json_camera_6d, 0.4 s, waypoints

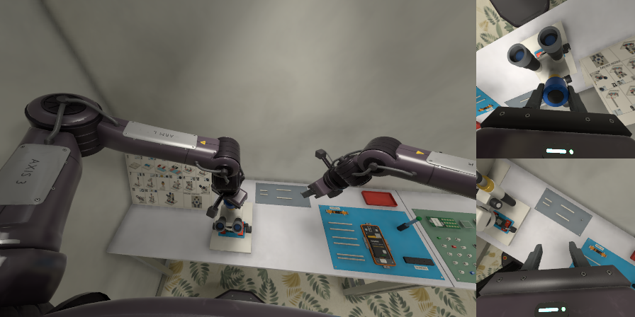R 272 119 639, -15 42 89, 86 -39 33, 54. L -27 157 632, 1 52 85, -83 -48 30, 45. Base. Head 5 48. Camera 837, 0 -67 -74
{"right": {"position": [0.272, 0.119, 0.639], "rotation": [-0.493, -0.816, 0.303, 0.856, -0.393, 0.335], "gripper": 0.054}, "left": {"position": [-0.027, 0.157, 0.632], "rotation": [-0.562, 0.710, -0.425, -0.827, -0.475, 0.300], "gripper": 0.045}, "base": [0.000, 0.000, 0.000], "head": [0.088, 0.831]}

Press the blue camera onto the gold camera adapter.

{"right": {"position": [0.272, 0.119, 0.640], "rotation": [-0.493, -0.815, 0.304, 0.856, -0.393, 0.334], "gripper": 0.054}, "left": {"position": [-0.026, 0.157, 0.635], "rotation": [-0.562, 0.710, -0.423, -0.827, -0.476, 0.300], "gripper": 0.035}, "base": [0.000, 0.000, 0.000], "head": [0.087, 0.837]}
